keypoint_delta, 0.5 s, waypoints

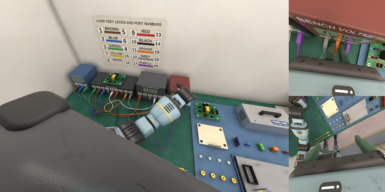R 339 122 117, 0 100 0, 89 0 -46, 110. L 209 564 456, 10 87 48, 98 1 -21, 15. Base. Head 28 47. Camera 616, 0 73 68, 100 0 0

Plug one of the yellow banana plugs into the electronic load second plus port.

R500500500 L498488492511499498493498504
